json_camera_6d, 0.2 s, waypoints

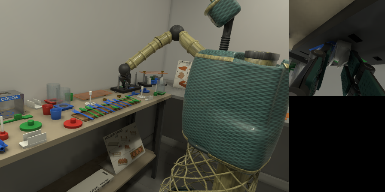R -148 -94 1597, -2 42 91, -99 -11 3, 28. Base. Camera 404, 10 -96 -26
{"arm": {"position": [-0.148, -0.094, 1.597], "rotation": [-0.109, 0.902, -0.418, -0.994, -0.108, 0.027], "gripper": 0.028}, "base": [0.000, 0.000, 0.000]}

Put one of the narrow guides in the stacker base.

{"arm": {"position": [-0.148, -0.094, 1.597], "rotation": [-0.109, 0.902, -0.418, -0.994, -0.108, 0.027], "gripper": 0.000}, "base": [0.000, 0.000, 0.000]}
